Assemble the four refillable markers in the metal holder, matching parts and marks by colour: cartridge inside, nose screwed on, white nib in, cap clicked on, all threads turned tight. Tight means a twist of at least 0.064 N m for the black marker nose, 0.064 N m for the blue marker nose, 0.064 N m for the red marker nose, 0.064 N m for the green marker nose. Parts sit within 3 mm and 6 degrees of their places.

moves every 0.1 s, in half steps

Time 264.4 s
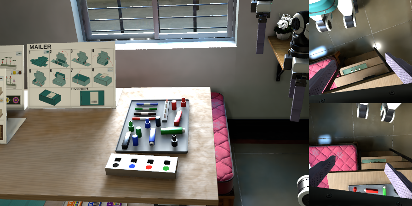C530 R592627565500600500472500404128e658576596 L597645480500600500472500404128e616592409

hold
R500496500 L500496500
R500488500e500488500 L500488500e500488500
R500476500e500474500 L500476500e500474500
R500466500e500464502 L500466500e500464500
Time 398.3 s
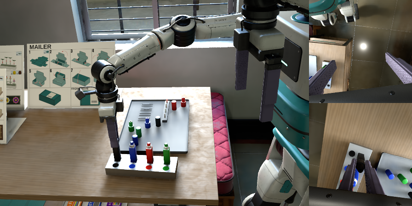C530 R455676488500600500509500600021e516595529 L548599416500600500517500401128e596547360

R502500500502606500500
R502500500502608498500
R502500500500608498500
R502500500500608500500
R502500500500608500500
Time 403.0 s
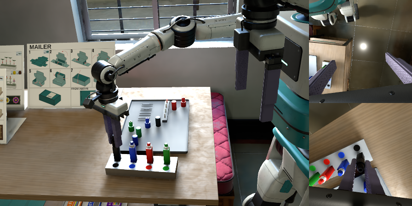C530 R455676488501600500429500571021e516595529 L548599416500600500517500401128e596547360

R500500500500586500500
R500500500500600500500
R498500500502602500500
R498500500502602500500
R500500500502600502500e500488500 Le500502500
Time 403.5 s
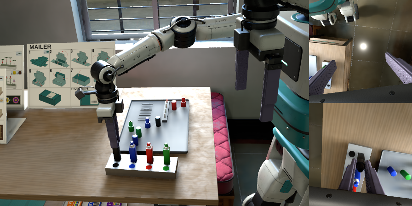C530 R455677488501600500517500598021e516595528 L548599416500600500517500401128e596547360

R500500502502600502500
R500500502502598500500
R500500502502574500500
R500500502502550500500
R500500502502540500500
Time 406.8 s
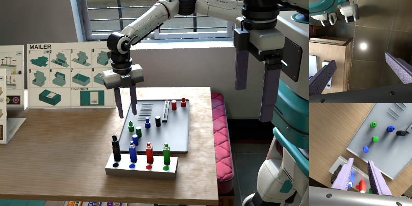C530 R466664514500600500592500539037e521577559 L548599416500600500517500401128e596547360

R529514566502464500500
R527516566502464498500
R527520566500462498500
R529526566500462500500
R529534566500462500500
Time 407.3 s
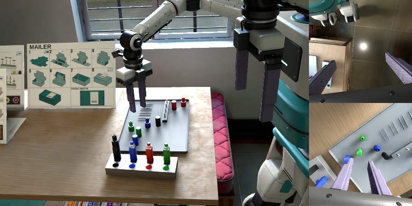C530 R474670533499600500572500570037e529579577 L548599416500600500517500401128e596547360

R529540566500464498500
R525548558500468498500
R519552546500472500500e521532534
R514554532500482500500e510536520
R508550518500492500500
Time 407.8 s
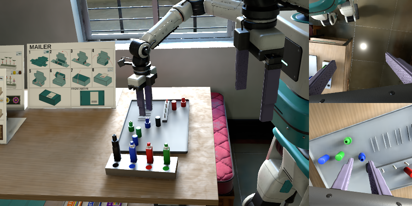C530 R479683546500600500552500585037e535587587 L548599416500600500517500401128e596547360

R504530508500496500500
hold
hold
R500500500
R500504500
R500522500502502500500
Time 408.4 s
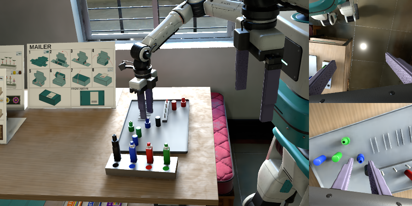C530 R479686546500600500551500586037e535589588 L548599416500600500517500401128e596547360

R500540500
R500548500
R500542500
R500532500
R500522500
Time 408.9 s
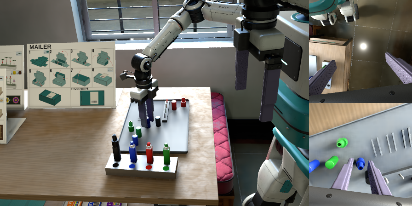C530 R479697546500600501552499585037e532594585 L548599416500600500517500401128e596547360

R498510500
hold
hold
R500500500500500500463
hold
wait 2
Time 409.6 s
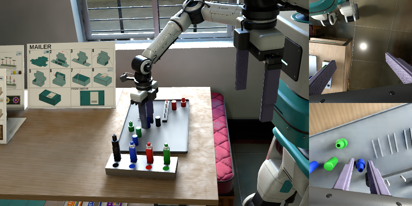C530 R479698546500600501552499585023e532594585 L548599416500600500517500401128e596547360

hold
hold
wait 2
R500470496500498500500
R498438490500496500500
R494422472500486500500
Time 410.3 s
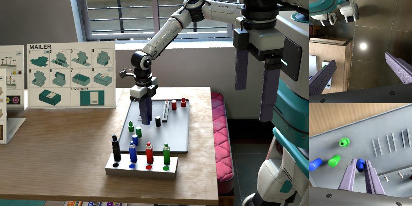C530 R479692545500600500551500586021e533591586 L548599416500600500517500401128e596547360

R493426454500476500500e490466484
R489436438500470500500e480470470
R489446430500466498500e475476460
R487456426500464498500e473480454
R487464426500464500500
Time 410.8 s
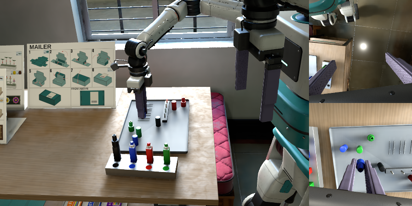C530 R476675529500600501524499597021e528584577 L548599416500600500517500401128e596547360

R487470426498464500500
R487474428498464500500
R487480428500464500500
R487482426500464502500
R487486426500464502500
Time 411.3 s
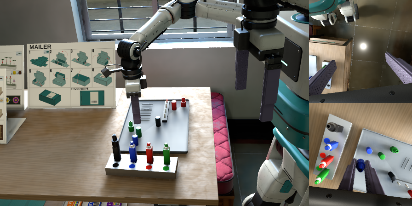C530 R473668508500600500489500599021e521583563 L548599416500600500517500401128e596547360

R487488428500464500500
R487492428498464500500
R487496430498464500500
R491508440500470500500
R491516452500476502500
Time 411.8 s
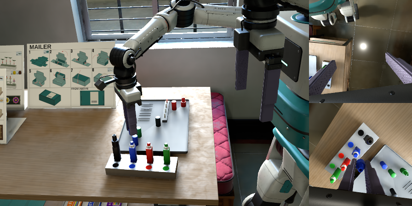C530 R470667489501600500457500590021e517585546 L548599416500600500517500401128e596547360

R494512472500486502500
hold
R500500500
hold
hold
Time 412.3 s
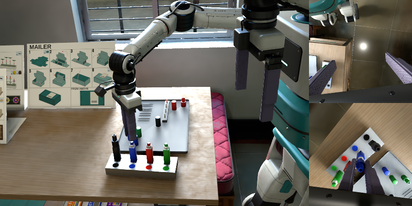C530 R469668486500600500452500587021e517586542 L548599416500600500517500401128e596547360

R500508502
R500518502
R500522502
R500522500
R500520500
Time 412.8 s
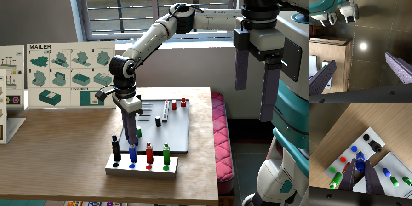C530 R469673486500600500452500588021e516589542 L548599416500600500517500401128e596547360

R500516500
R500510498
hold
hold
hold
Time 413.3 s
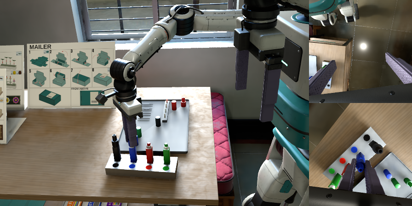C530 R469674486500600500452499588021e516590542 L548599416500600500517500401128e596547360

R500504500500546500500
R500504500500592500500e500490494
R500504500500608500500
R500504500500610500500
R500504500500610500500
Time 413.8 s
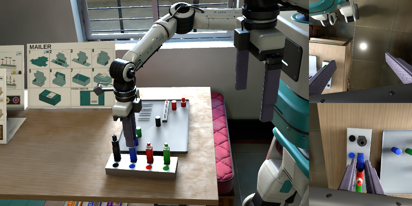C530 R469675486500600501535499594021e516588540 L548599416500600500517500401128e596547360

R500504500500610500500
R500504500500610500500
R500504500500610500500
R500504500500610500500
R500504500500610500500e502484492
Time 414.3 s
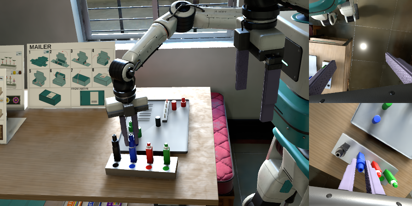C530 R469675486501600500598499518021e516586540 L548599416500600500517500401128e596547360

R500504500500610502500
R500504500500602502500
R498504500500564500500
hold
R500504500500504500500
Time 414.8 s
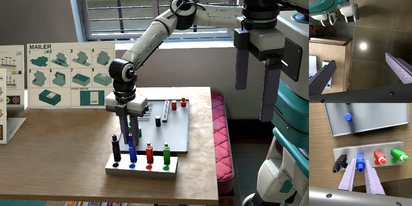C530 R469675486501600500592499460021e517583538 L548599416500600500517500401128e596547360

hold
R500500500500500500500
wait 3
R500500500500500500510
R500500500500500500509
hold
hold
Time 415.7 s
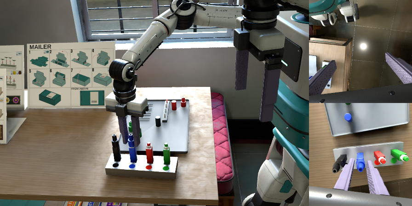C530 R469675486501600500592500460031e517583538 L548599416500600500517500401128e596547360

R500500500500498500500
R500502500500464500500
R500504500500420500500
R498502502500398500500
R498500500498394500500
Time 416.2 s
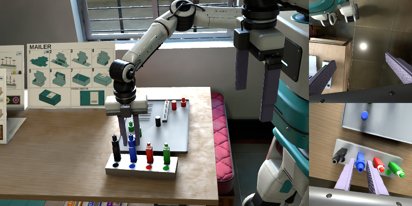C530 R469675486501600501600499509030e517585539 L548599416500600500517500401128e596547360

R500500500498394500500
R502500500500392500500
R500500500500392500500
R498500500500392500500
R500500500500392500500
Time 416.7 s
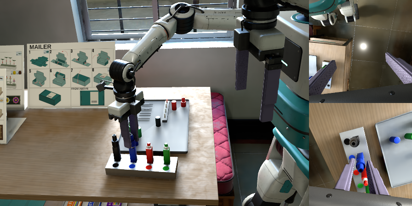C530 R469675486500600501544499590030e516588540 L548599416500600500517500401128e596547360

R500500500500392500500
R500500500500394500500
R500500500498394500500
R500502500498392498500e500504502
R500500500500392500500
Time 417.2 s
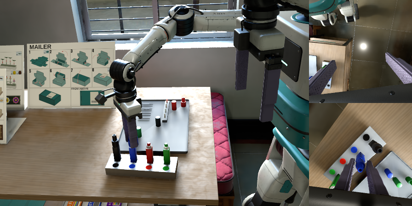C530 R469675486501600500446500584030e516590541 L548599416500600500517500401128e596547360

R500500498500392500500
R500500500500392500500
R500500500500394500500
R500500500500394500500
R500502500500392498500
